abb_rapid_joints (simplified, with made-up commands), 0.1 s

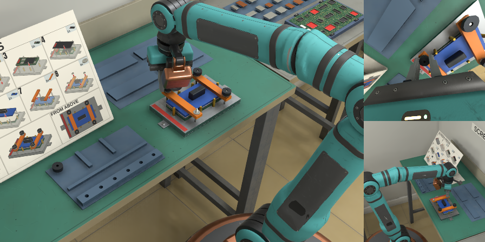R joints -11 -19 122 0 77 -148, 451 74 63, 0 0 -100, -37 -93 0, 24. Camera -451 742 984, 57 -46 -68, -58 -81 6
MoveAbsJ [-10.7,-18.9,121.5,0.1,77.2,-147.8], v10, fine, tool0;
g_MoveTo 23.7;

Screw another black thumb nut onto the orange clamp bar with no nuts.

MoveAbsJ [-10.7,-18.9,121.5,0.0,77.2,-147.7], v10, fine, tool0;
g_MoveTo 18.4;
